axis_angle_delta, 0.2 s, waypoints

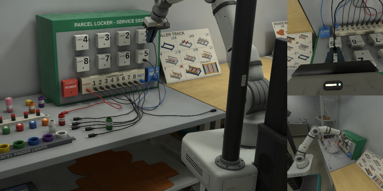R 743 129 290, 45 12 -88, -26 97 0, 11. Base. Camera -940 721 618, 90 -30 -33, -31 -95 2

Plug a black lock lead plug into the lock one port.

position: 0.0 0.0 0.0; gripper: 0.0
